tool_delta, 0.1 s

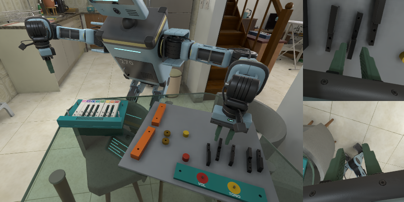R -547 343 815, 0 100 1, -61 0 79, 32. L 264 418 394, 0 100 1, -90 0 44, 26. Base. Camera 479, 1 55 83, 100 -2 0

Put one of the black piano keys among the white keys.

L500499514500500500500 B500500500
